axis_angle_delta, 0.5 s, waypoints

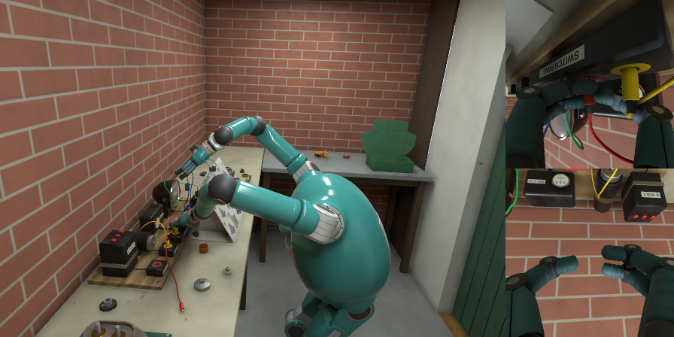R 593 -2 328, 74 7 -67, -11 99 -1, 26, tips 0 -22 130, 12 21 131, -12 21 131. L 622 -81 63, 59 -55 -60, 71 70 7, 0, tips 0 12 129, 12 0 126, -12 -11 131. Base. Camera 232 1186 752, 6 -95 -31, -100 -7 4

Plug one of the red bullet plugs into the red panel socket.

right position: 0.1 0.0 0.0; gripper: 2.5; thumb: 0.0 0.0 -0.1; index: 0.0 0.0 0.0; middle: 0.0 0.1 0.0
left position: -0.2 0.1 -1.3; rotation: -0.48 0.88 0.04 0.8; gripper: 0.0; thumb: 0.0 -1.0 -0.6; index: 0.0 -0.1 0.0; middle: 0.0 1.1 -0.5
base: 0.0 0.0 0.0
